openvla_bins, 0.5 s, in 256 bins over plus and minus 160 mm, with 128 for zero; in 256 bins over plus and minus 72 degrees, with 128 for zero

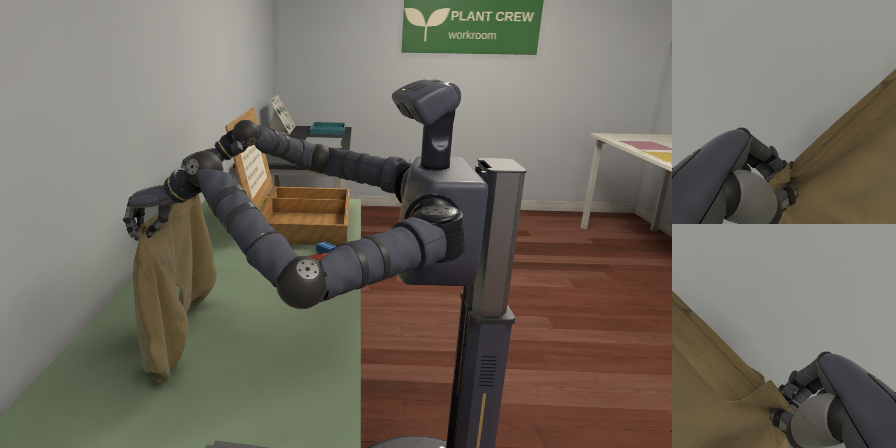R -399 -89 1476, -30 92 27, -94 -23 -26, 0, tips 19 45 122, 22 59 126, 4 53 125, -13 49 122, -28 51 110. L -412 19 1168, -29 87 39, 92 36 -12, 0, tips 18 -44 122, 20 -60 126, 4 -55 124, -13 -52 121, -28 -53 109. Base. Camera 1588, 2 -94 -33

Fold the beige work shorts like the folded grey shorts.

93 73 111 127 126 134 0 128 128 128 128 128 128 128 128 128 128 128 128 128 128 128 93 74 110 129 126 133 1 128 128 128 128 128 128 128 128 128 128 128 128 128 128 128 128 128 128
